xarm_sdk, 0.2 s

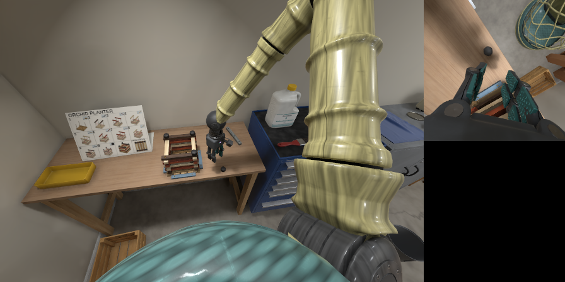R 569 -286 143, 0 0 -100, -34 94 0, 43. Base. Head -27 46. Camera 122 -37 781, 62 -32 -72, -45 -89 0
arm.set_servo_cartesian([569.0, -286.0, 143.1, 179.8, -0.2, -160.2])
arm.set_gripper_position(323)
base.move(0.0, 0.0, 0.0)
head.move(-27.0, 46.0)

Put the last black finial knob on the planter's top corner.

arm.set_servo_cartesian([556.9, -310.6, 101.7, 179.8, -0.2, -137.2])
base.move(-0.2, 0.0, 0.0)
